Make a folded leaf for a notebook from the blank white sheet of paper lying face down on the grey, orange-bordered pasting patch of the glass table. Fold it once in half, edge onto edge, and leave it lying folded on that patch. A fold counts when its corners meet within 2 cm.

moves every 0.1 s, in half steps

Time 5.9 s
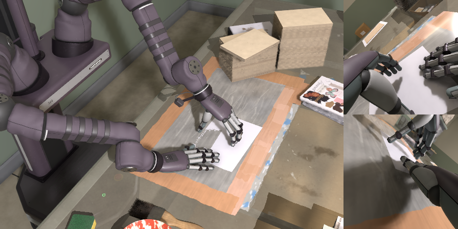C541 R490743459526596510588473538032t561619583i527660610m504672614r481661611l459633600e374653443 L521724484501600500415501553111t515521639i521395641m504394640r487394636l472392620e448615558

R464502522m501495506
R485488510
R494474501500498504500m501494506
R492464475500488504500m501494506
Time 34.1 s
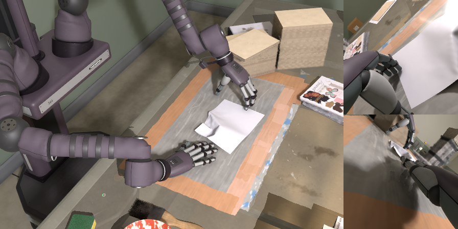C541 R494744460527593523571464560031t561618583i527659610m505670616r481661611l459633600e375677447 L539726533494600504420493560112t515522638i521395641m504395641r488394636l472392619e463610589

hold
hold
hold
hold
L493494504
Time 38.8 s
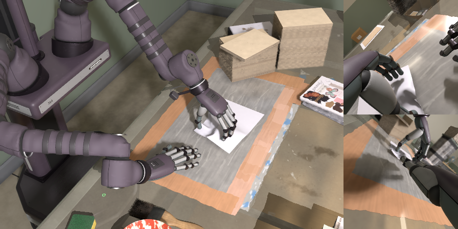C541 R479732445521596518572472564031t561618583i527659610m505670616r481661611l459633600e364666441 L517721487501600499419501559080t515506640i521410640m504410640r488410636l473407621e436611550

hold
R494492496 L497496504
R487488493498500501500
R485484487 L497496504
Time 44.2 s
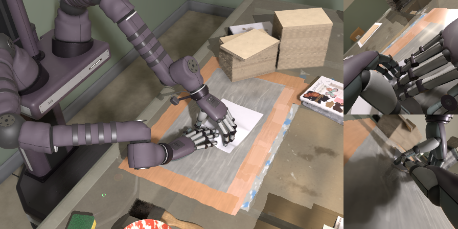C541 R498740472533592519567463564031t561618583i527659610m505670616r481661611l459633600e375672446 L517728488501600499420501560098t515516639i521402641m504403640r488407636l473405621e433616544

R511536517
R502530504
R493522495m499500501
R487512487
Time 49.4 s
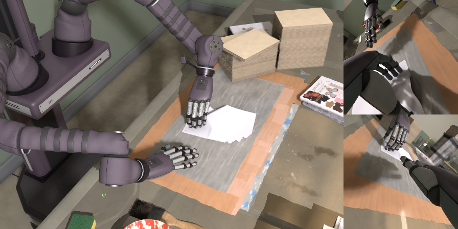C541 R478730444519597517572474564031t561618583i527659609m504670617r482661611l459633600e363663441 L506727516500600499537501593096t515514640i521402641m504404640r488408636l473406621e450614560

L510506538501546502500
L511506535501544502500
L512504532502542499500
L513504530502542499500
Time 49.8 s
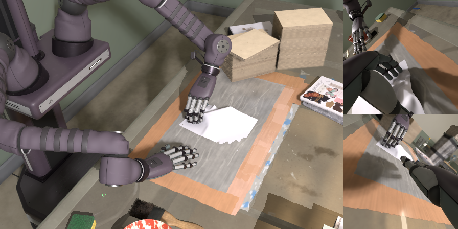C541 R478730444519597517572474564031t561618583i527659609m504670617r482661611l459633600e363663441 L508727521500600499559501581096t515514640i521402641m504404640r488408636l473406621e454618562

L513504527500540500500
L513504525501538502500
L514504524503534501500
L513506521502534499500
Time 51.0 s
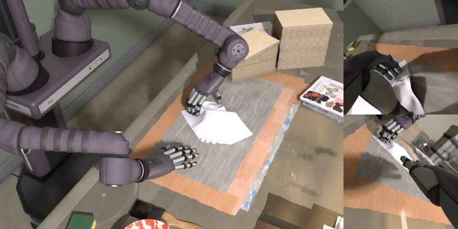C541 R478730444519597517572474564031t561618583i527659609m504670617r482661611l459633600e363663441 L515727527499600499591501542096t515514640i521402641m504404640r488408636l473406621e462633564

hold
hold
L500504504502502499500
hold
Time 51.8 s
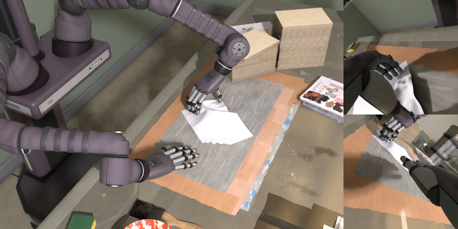C541 R478730444519597517572474564031t561618583i527659609m504670617r482661611l459633600e363663441 L515725528499600500591501541098t515515640i521400641m504403641r488405636l473403621e462632564

L502460490500466500500t500507499i500494500m500491500r500488500l500488499
L504468485500452500500i500495500r500491499l500494499
L506474481499442498500l500498500
L509478478499434498500r500498500l500498499
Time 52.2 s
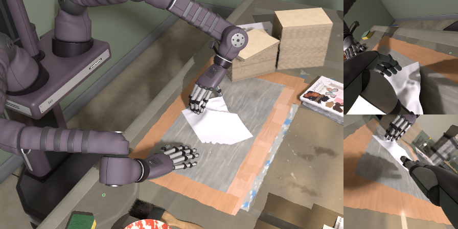C541 R478730444519597517572474564031t561618583i527659609m504670617r482661611l459633600e363663441 L516720525500600500577500564111t515521639i521395641m504395641r488394636l473394621e460626565

L506478472499426498500l500498499
L509480469500416500500l500498499
L510480466500408500500l500499500
L511482463499398498500
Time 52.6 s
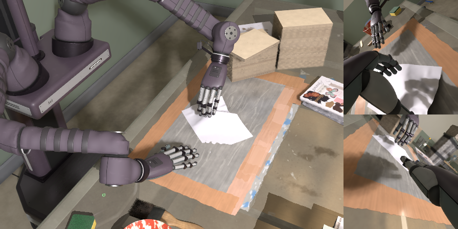C541 R478730444519597517572474564031t561618583i527659609m504670617r482661611l459633600e363663441 L518717519500600500538500593111t515521639i521394641m504395641r488394636l472391619e455617564

L512484461499388498500
L512488456499380498500
L513490455499374498500e423458458
L512494453499372498500e417474446
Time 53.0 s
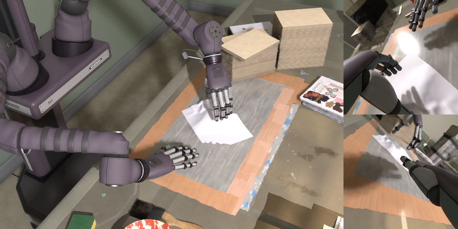C541 R478730444519597517572474564031t561618583i527659609m504670617r482661611l459633600e363663441 L520715511500600500470500595111t515521639i521394641m504395641r488394636l472393620e444607560

L513498455499372498500e418490438
L511502459501380497500e430504441
L510506462501390497500
L510508466501404497500
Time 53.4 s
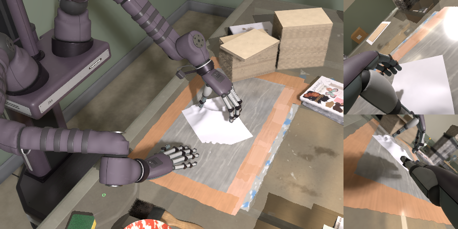C541 R478730444519597517572474564031t561618583i527659609m504670617r482661611l459633600e363663441 L522716504500600500417500555111t515521639i521394641m504395641r488394636l472393620e433605551

L511504468500420496500
L513500473500430496500
L509500473501436497500
L507506474499432498500
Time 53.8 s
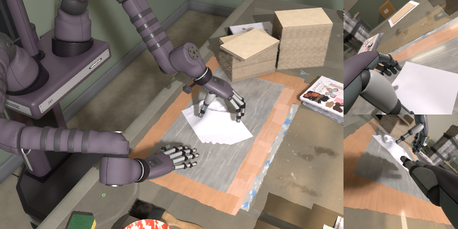C541 R478730444519597517572474564031t561618583i527659609m504670617r482661611l459633600e363663441 L525717499501600500401501517111t515521639i521394641m504395641r488394636l472393620e439606555

L505512475500428500500
L506516477500430500500
L504518478500434500500
L504522480500442500500
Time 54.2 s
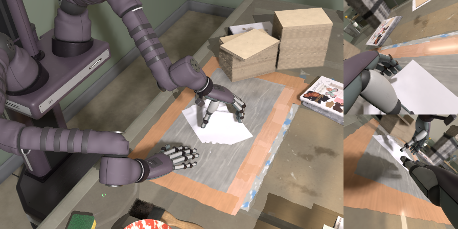C541 R478730444519597517572474564031t561618583i527659609m504670617r482661611l459633600e363663441 L526719495501600500403501477111t515521639i521394641m504395641r488394636l472393620e441616549

L502522486500452500500
L501516493500470500500
hold
hold
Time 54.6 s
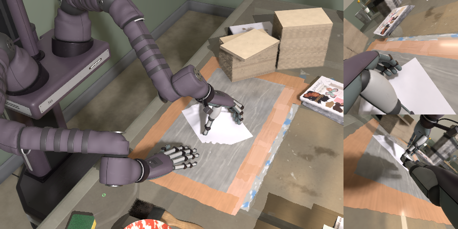C541 R478730444519597517572474564031t561618583i527659609m504670617r482661611l459633600e363663441 L526722493501600500408501460111t515521639i521394641m504395641r488394636l472393620e442625545

hold
hold
L501504502
L505520502500498500500
L506534504
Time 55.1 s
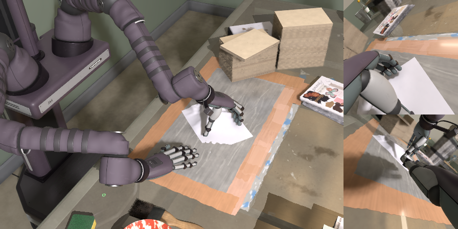C541 R478730444519597517572474564031t561618583i527659609m504670617r482661611l459633600e363663441 L527724493501600501408501460111t515521639i521394641m504395641r488394636l472393620e442627545

L504536504
L502528504
L501516502
L499510503
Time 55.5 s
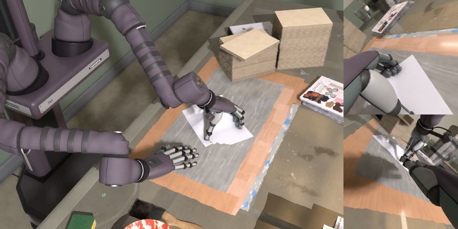C541 R477730444519597517572474564031t561618583i527659609m504670617r482661611l459633600e363663441 L527728493501600501409502459111t515521639i521394641m503395640r488394636l472393620e443631544

L499510503500500500500
L497508504
L497506504m501499501
Lm501498501
L497504504
L496504502501504502500
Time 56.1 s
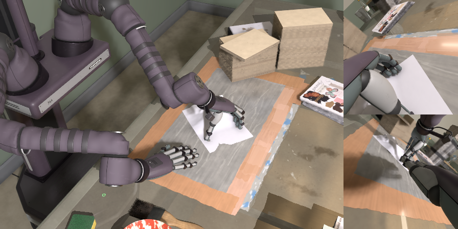C541 R478730444519597517572474564031t561618583i527659609m504670617r482661611l459633600e363663441 L527728493502600501409502459111t515521639i521394641m504395640r488394636l472393620e443631544

L492504497499510503500t501500500m501498500
L488504495498518501500
L484504490498526501500m500498500
L481504489500530500500
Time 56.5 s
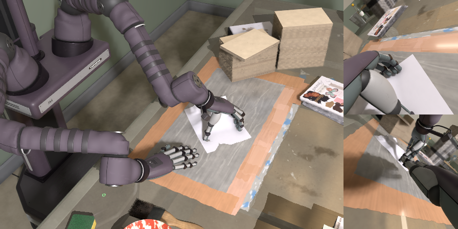C541 R478730444519597517572474564031t561618583i527659609m504670617r482661611l459633600e363663441 L526728492501600501406502467111t515520639i521394641m505394640r488394636l472393620e442629544

L480504487500536500500
L478504487500540500500m500499501
L476504487500542500500
L471504488501546502500
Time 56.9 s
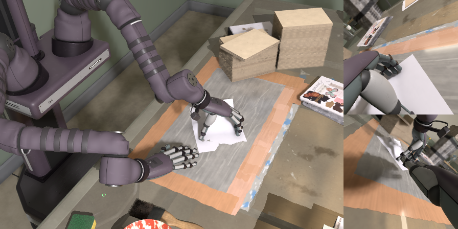C541 R478730444519597517572474564031t561618583i527659609m504670617r482661611l459633600e363663441 L523728489502600501401502490111t515520639i521394641m504394641r488394636l472393620e440624545

L470504488501548502500t500502499
L470506490501550502500
L471506492498550501500
L471504492498550501500
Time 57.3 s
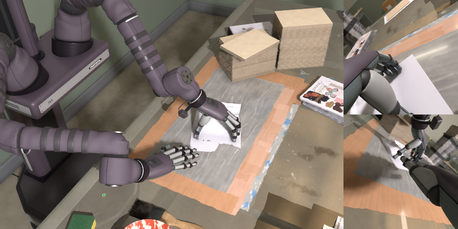C541 R478730444519597517572474564031t561618583i527659609m504670617r482661611l459633600e363663441 L520728487502600501401502514111t516521639i521394641m504394641r488394636l472393620e437619545

L473504496499546503500
L474504497501542502500t499500499
L478506500501538502500
L478506500501534502500t500500501m500501500
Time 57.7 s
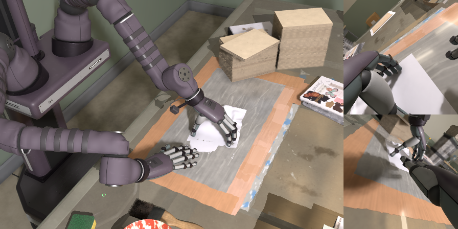C541 R478730444519597517572474564031t561618583i527659609m504670617r482661611l459633600e363663441 L516728485502600500408502540112t515521638i521394641m504392640r488394636l472393620e432617543

L481504503499530503500
L484504504499526503500m501503500
L489506505
Lt500493502i500504500m500506501r500505500l500505500
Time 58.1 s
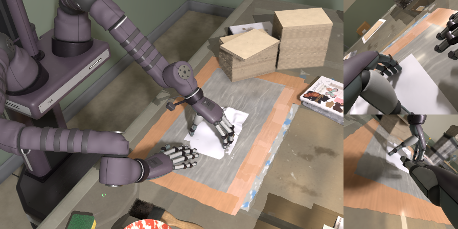C541 R478730444519597517572474564031t561618583i527659609m504670617r482661611l459633600e363663441 L514728485502600500414502552112t516522638i521395641m504394640r488394636l472393620e425619538

hold
Lt499493501i500504500m500506500r500505500
Li500504500m500505500r500503500
Lm500505501
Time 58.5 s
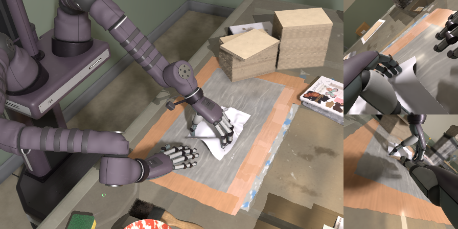C541 R478730444519597517572474564031t561618583i527659609m504670617r482661611l459633600e363663441 L514728485501600499415502552102t515516639i521400641m504398640r488400636l472398620e425619538

L496506504t500494501m500502500r500504500l500503500
L496504504t500491502i500504500m500503500r500505500l500504500
hold
hold
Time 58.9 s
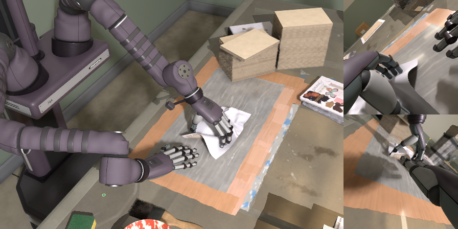C541 R478730444519597517572474564031t561618583i527659609m504670617r482661611l459633600e363663441 L513728485501600500415501552096t515513640i521404640m504400640r488404636l473402620e425619539

Lt500495501r500502500l500501500
Lt500496500
Lt500497500i500500501r500502500l500501500
Lm500501500l500501500
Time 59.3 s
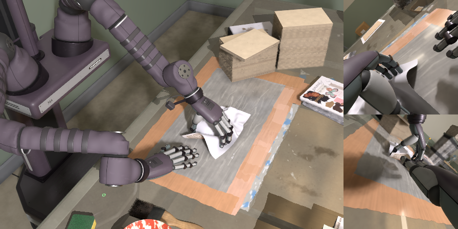C541 R478730444519597517572474564031t561618583i527659609m504670617r482661611l459633600e363663441 L514728485501600500415501552094t515512640i521404641m504400640r488405636l473404620e425618539

Lm500501500r500503500l500501500
Lt500499500
Li500500499
hold
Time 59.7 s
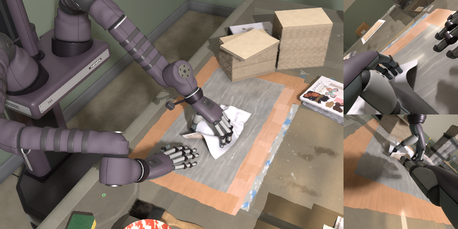C541 R478730444519597517572474564031t561618583i527659609m504670617r482661611l459633600e363663441 L514728485501600500415501552094t515512640i521404641m504401640r488406636l473404621e425619538

hold
Lm500501500l500501500
hold
Lr500502500
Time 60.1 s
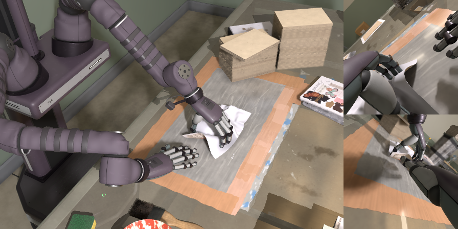C541 R478730444519597517572474564031t561618583i527659609m504670617r482661611l459633600e363663441 L514728485501600500415501552094t515512640i521404640m504401640r488407636l473405621e426618539

hold
hold
hold
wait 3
R504516509500496500500
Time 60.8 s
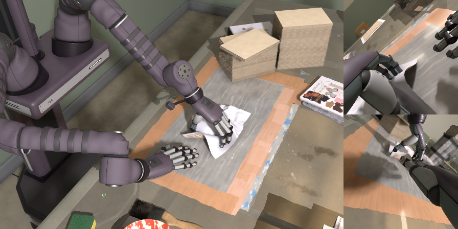C541 R478730444519597517572474564031t561618583i527659609m504670617r482661611l459633600e363663441 L514728485501600500415501552094t515512640i521404640m504401640r488407636l473405621e426618539

R509534518500494500500
R516548528500494500500
R521548537500496500500
R523542542
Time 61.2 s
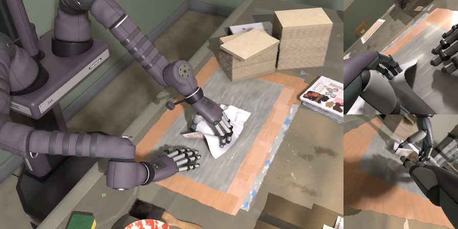C541 R480738449519597518570474566031t561618583i527659609m504670617r482661611l459633600e367667442 L514728485501600500415501552094t515512640i521404640m504401640r488407636l473405621e426618539

R527532545
R527522545
R526510543
R522502540
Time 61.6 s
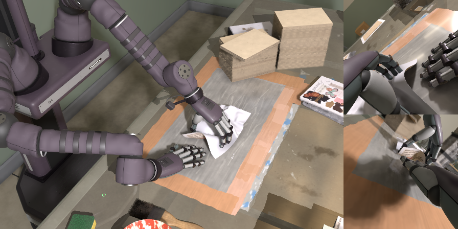C541 R484742455519597518570474566031t561618583i527659609m504670617r482661611l459633600e371669444 L514728485501600500415501552094t515512640i521404640m504401640r488407636l473405621e426618539

R520500535e514506506
R512498523
hold
hold
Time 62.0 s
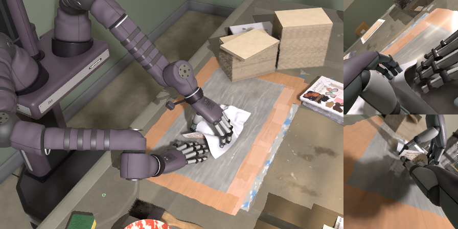C541 R486742459519597518570474566031t561618583i527659609m504671616r482661611l459633600e372669444 L514728485501600500415501552094t515512640i521404640m504401640r488407636l473405621e426618539

hold
hold
L499498503
hold
hold
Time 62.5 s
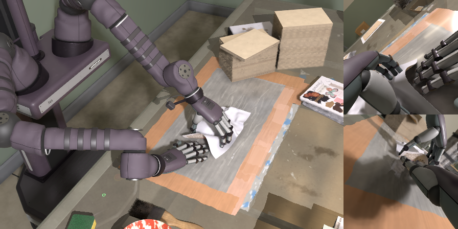C541 R487742459519597518570474566031t561618583i527659609m504671616r482661611l459633600e372669444 L514728485501600500415501552093t515511640i521404640m504402640r488408636l473405621e426618539

Lt500499500
R501498502
R504498503 Lt500501500i500499500m500499500r500498500l500498501
R507498505 Lt500506500i500495500m500496500r500492500l500492501
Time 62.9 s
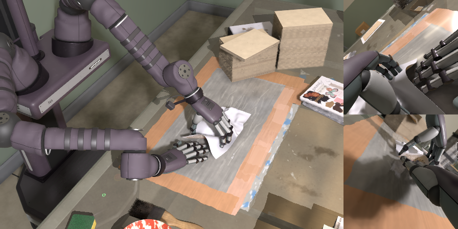C541 R487742459519597518570474566031t561618583i527659609m504671616r482661611l459633600e373669444 L514728485501600500415501552095t515512640i521403640m504401640r488407636l473403621e426618539

R508498507 Lt500509499i500492500m500493500r500487500l499487499
Lt500507499i500493500r500489500l500494500
R502498504 Lt500505499
Lt500502500l500499499
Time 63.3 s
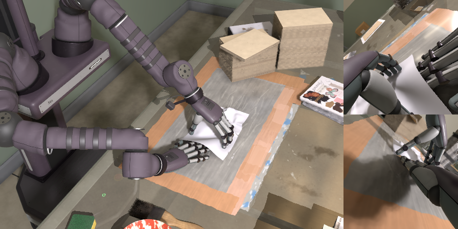C541 R488742460519597518570474566031t561618583i527659609m504671616r482661611l459633600e374669445 L514728485501600500415501552112t515522638i521395640m504395640r488394636l472395621e426618539

L499492503
L499482503
L500466504l500501501
L498450505
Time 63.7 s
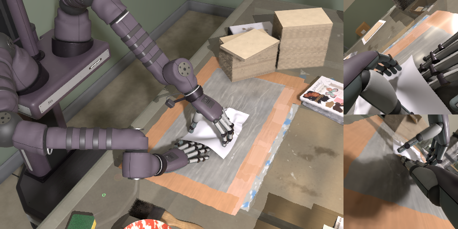C541 R488742460519597518570474566031t561618583i527659609m504671616r482661611l459633600e374669445 L514724485501600500415501552111t515522638i521395640m504395640r488394636l472392620e427616541

L500442527502500504500l500500501e599428614
L500444554504500509500l500499499e611428637
L505450580506500513500
L509458594507502514500
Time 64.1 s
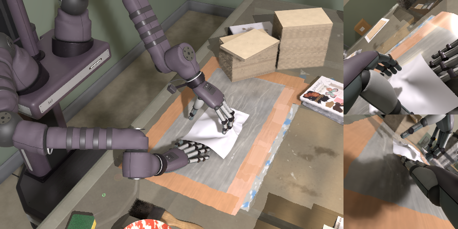C541 R488742460519597518570474566031t561618583i527659609m504671616r482661611l459633600e374669445 L514716494497600502415496552111t515522638i521395640m504395640r488394636l473396622e441604559

L520474602508502512500
L535488606
L544500601
L547510593
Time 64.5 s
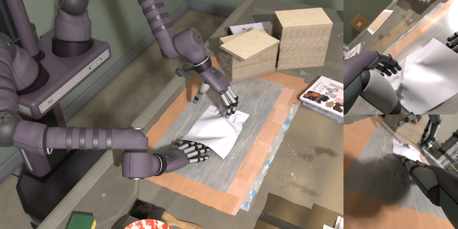C541 R488742460519597518570474566031t561618583i527659609m504671616r482661611l459633600e374669445 L519714510493600505415491552111t515522638i521395640m504395640r488394636l473396622e448599574

L545516580
L540520572
L529516548
L514510529
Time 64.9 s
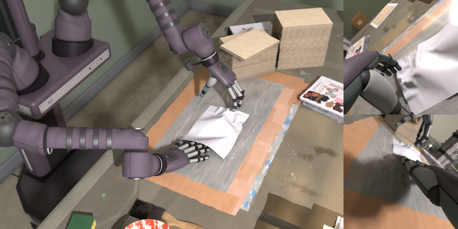C541 R488742460519597518570474566031t561618583i527659609m504671616r482661611l459633600e374669445 L526717521492600505415491552111t515522638i521395640m504395640r488394636l473396622e451600578

hold
hold
hold
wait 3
L497500499
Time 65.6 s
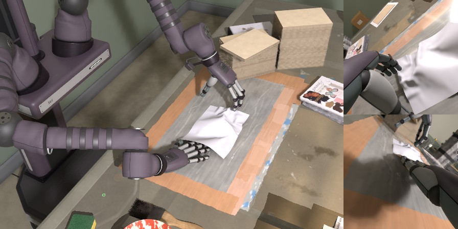C541 R488742460519597518570474566031t561618583i527659609m504671616r482661611l459633600e374669445 L526717522492600505415491552111t515522638i521395640m504395640r488394636l473396622e452600578

hold
hold
hold
L482502518
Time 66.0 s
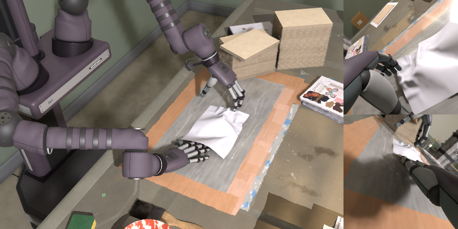C541 R488742460519597518570474566031t561618583i527659609m504671616r482661611l459633600e374669445 L526718521492600505415491552111t515522638i521395640m504395640r488394636l473396622e452600578

L464506536
L452512547
L453514548
L466522539500498500500
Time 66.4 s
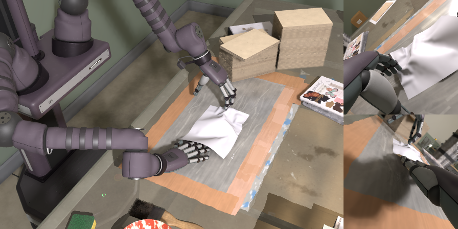C541 R488742460519597518570474566031t561618583i527659609m504671616r482661611l459633600e374669445 L519720528492600505415491552111t515522638i521395640m504395640r488394636l473396622e439598564

L479534530
L490538516
R501500502501500497500 L494538510500500500500
R508510507507500492500 L497524504
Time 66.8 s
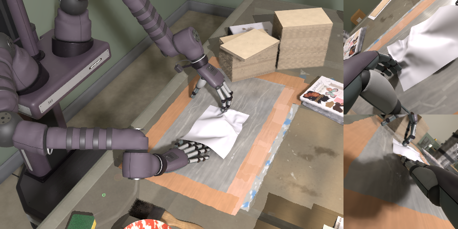C541 R488742460519596518570473566031t561618583i527659609m504671616r482661611l459633600e374669445 L517726530492600505415491552111t515522638i521395640m504395640r488394636l473396622e436602556

R520520513514500484500
R523510520513500485500 Lm500499501
R521488521507500492500
R517458521496500504500 L497506504
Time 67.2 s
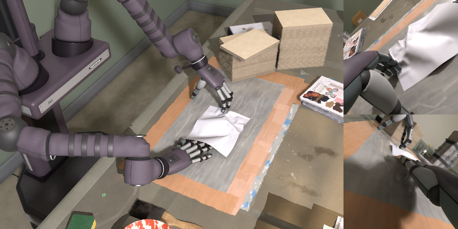C541 R492743463526594524568465564031t561618583i527659609m504671616r482661611l459633600e374676446 L517726530493600504415492552111t515522638i521395640m504396640r488394636l473396622e435604554

R513436522487500513500 Li500499501
R513426527479500521500
R514426529477500525500 Lm500498501
R510444524483500520500e533424508
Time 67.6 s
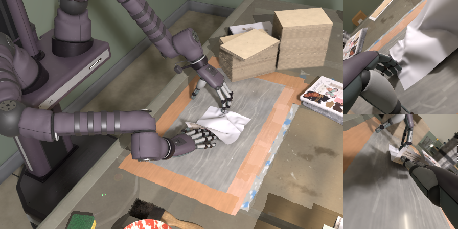C541 R494732466514598514571480568031t561618583i527659609m504671616r482661611l459633600e379661446 L517726530493600504415492552112t515522638i521394641m504395640r488394636l473396622e435604554

R505466515489500510500e519460506 Li501500500m501498501
Re505488502
R499494503498500501500
Li500501500m500497501
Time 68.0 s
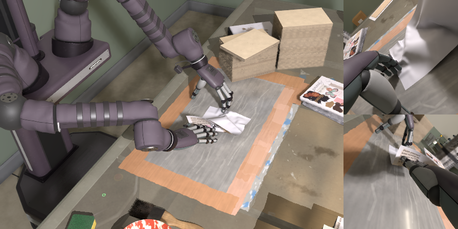C541 R494729467512599511572484568031t561618583i527659609m504671616r482661611l459633600e381656447 L517726530494600504415492552112t515522638i521394641m505395641r488394636l473396622e434604554

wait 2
Li500501499
R503490505497500504500
R509470518488500513500 Lm499497500
R518452531481500521500 Li500499500
